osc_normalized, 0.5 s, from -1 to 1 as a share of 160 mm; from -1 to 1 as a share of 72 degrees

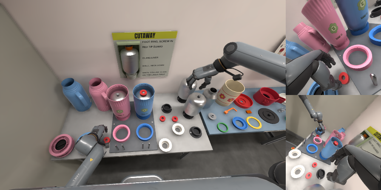R 543 -311 378, 0 0 -100, 20 98 0, 34, tips 17 21 123, 26 72 125, 6 72 125, -13 40 67. L 400 230 99, 0 0 -100, -100 1 0, 53, tips 17 -12 124, 27 -81 125, 6 -81 125, -13 -41 67. Base. Camera 125 -4 869, 61 -3 -79, -5 -100 0

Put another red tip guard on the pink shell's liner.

[0.000, 0.000, 0.000, 0.000, 0.000, 0.000, 0.28, 0.000, 0.000, 0.000, 0.000, 0.000, 0.000, 0.000, 0.000, 0.000, 0.000, 0.000, 0.000, -0.002, 0.002, -0.236, -0.001, -0.005, 0.007, -0.10, 0.000, 0.000, 0.000, 0.000, 0.000, 0.000, 0.000, 0.000, 0.000, 0.000, 0.000, 0.000, 0.000, 0.000, 0.000]
